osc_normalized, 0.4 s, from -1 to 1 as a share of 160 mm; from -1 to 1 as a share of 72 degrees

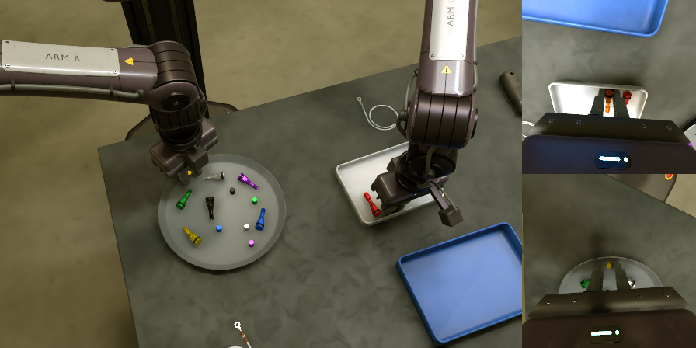R 377 -43 22, 0 0 -100, -42 91 0, 20. L 558 291 19, -5 0 -100, 4 -100 0, 15. Base. Camera 837 -70 824, -45 17 -88, 32 95 1

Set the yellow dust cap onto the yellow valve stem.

[0.000, 0.000, 0.000, 0.000, 0.000, 0.000, 1.00, 0.000, -0.001, 0.002, 0.000, 0.000, 0.000, 0.46, 0.000, 0.000, 0.000]
